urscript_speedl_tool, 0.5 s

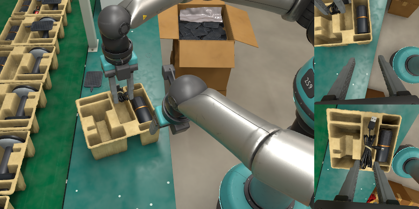R -90 582 532, -1 100 -1, 93 1 36, 30. L 19 586 435, -15 91 38, 93 1 36, 52. Camera 759, 0 76 65, 100 0 0

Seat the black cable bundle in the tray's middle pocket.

speedl(in_tool([0.007, 0.001, 0.092, 0.00, 0.00, 0.00]), a=5) # right
rq_move(178) # right
speedl(in_tool([0.000, 0.000, 0.000, 0.00, 0.00, 0.00]), a=5) # left
rq_move(88) # left
